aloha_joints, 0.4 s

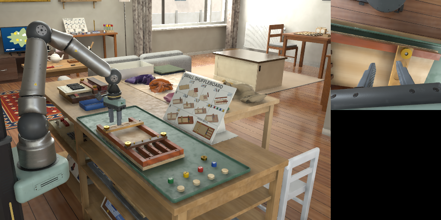R joints -48 23 -66 124 28 50 146, 427 -55 111, 0 1 -100, 2 100 1, 44. Torso joints 407. Base. Camera -558 -1156 693, 73 59 -34, 63 -78 0
[-0.845, 0.400, -1.155, 2.167, 0.493, 0.870, 2.551, 0.40, 0.407, 0.000, 0.000, 0.000]

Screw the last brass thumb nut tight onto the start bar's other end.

[-0.402, 0.423, -0.906, 2.024, 0.425, 0.894, 1.733, 0.40, 0.407, 0.000, 0.000, 0.000]
